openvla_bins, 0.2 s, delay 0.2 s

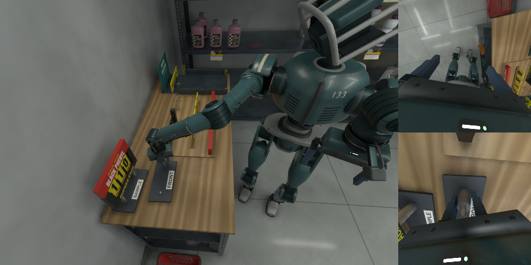R -177 155 937, 5 65 76, 97 -20 10, 32. L 341 97 477, 5 65 76, -87 -35 36, 110. Base. Camera 863, -5 -65 -76

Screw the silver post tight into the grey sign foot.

128 128 128 124 86 79 75 128 128 128 128 128 128 255 128 128 128
